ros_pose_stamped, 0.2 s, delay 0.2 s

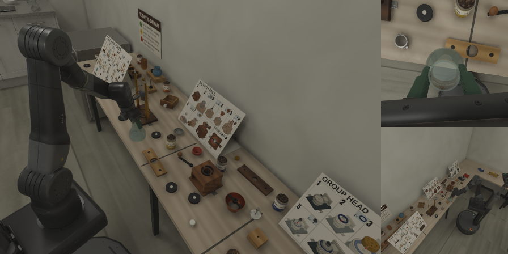R 525 116 223, 28 -1 -96, -5 -100 0, 45. Base. Camera -28 -646 982, 61 47 -64, 65 -76 7
pose: {position: {x: 0.5253, y: 0.1156, z: 0.2229}, orientation: {x: 0.990, y: -0.023, z: 0.140, w: 0.004}}
gripper: {position: 0.0454}
base: {forward: 0.0000, left: 0.0000, turn_left: 0.000}

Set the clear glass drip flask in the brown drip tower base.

pose: {position: {x: 0.5255, y: 0.1157, z: 0.2232}, orientation: {x: 0.990, y: -0.023, z: 0.140, w: 0.004}}
gripper: {position: 0.0354}
base: {forward: 0.0190, left: 0.1040, turn_left: -0.031}
